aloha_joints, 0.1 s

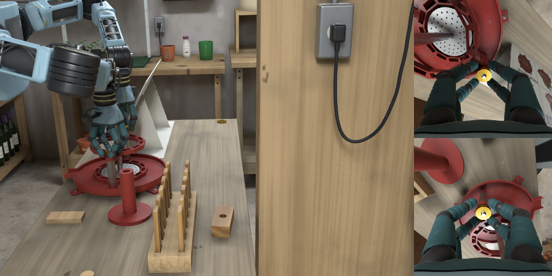R joints 80 41 -101 126 74 -81 -57, 337 -98 135, 0 0 -100, -81 59 0, 16, tips 19 -17 131, 19 16 131, -19 15 131, -19 -15 130. L joints 105 34 -125 118 89 -61 12, 380 112 136, 0 0 -100, -36 93 0, 16, tips 18 17 131, 19 -15 131, -19 -16 131, -19 15 131. Torso joints 748. Base. Camera 387 -1365 596, 16 93 -33, 98 -18 -3
[1.833, 0.599, -2.173, 2.068, 1.551, -1.072, 0.207, 0.14, 0.018, 0.017, 0.131, 0.019, -0.015, 0.131, -0.019, -0.016, 0.131, -0.019, 0.015, 0.131, 1.404, 0.714, -1.758, 2.199, 1.289, -1.409, -0.996, 0.14, 0.019, -0.017, 0.131, 0.019, 0.016, 0.131, -0.019, 0.015, 0.131, -0.019, -0.015, 0.130, 0.748, 0.000, 0.000, 0.000]

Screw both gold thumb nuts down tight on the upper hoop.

[1.833, 0.598, -2.173, 2.067, 1.553, -1.072, 0.208, 0.20, 0.019, 0.020, 0.131, 0.019, -0.019, 0.131, -0.019, -0.019, 0.131, -0.019, 0.022, 0.131, 1.405, 0.717, -1.758, 2.201, 1.291, -1.409, -0.999, 0.22, 0.018, -0.019, 0.131, 0.019, 0.021, 0.132, -0.019, 0.021, 0.132, -0.019, -0.019, 0.131, 0.748, 0.000, 0.000, 0.000]
